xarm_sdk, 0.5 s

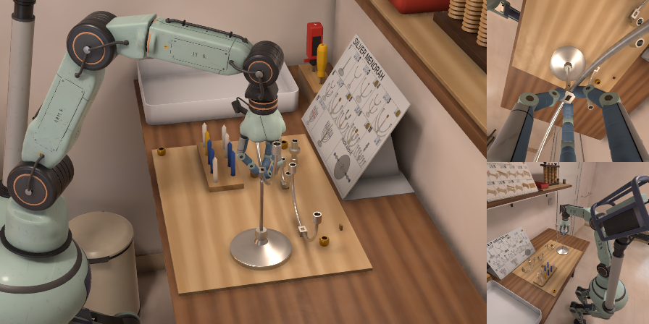R 431 -194 237, 0 1 -100, 99 -12 0, 18, tips 0 -13 146, 16 10 146, -16 9 146. Base. Camera 27 -1601 1201, 21 81 -54, 97 -25 0
arm.set_servo_cartesian([431.2, -193.5, 237.0, -179.9, -0.4, 83.3])
arm.set_gripper_position(105)
arm.move_thumb(0.0, -13.2, 146.0)
arm.move_index(15.8, 9.6, 146.0)
arm.move_middle(-16.1, 9.4, 145.7)
base.move(0.0, 0.0, 0.0)

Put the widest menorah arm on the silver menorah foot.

arm.set_servo_cartesian([430.9, -193.7, 224.5, -179.9, -0.4, 83.4])
arm.set_gripper_position(16)
arm.move_thumb(0.0, 6.5, 134.2)
arm.move_index(-9.7, -4.7, 128.2)
arm.move_middle(8.4, -4.9, 129.7)
